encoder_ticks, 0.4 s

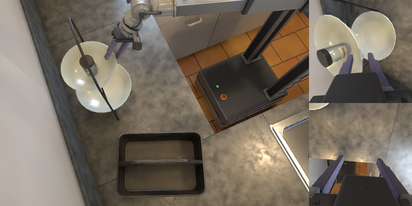R joints 8 142 168 0 -90 -8, 753 -270 283, 0 0 -100, 0 -100 0, 80. L joints -18 170 199 -13 -58 -66, 915 -64 324, 56 2 -83, -83 -3 -56, 36. Torso joints 942. Camera 943 418 1124, -12 -29 -95, -92 40 -1
2140,142,168,2048,1023,1956,80,1843,170,199,1899,1385,1296,36,942

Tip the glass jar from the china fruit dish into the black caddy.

2140,141,168,2048,1024,1956,80,1850,182,211,1930,1330,1274,33,942
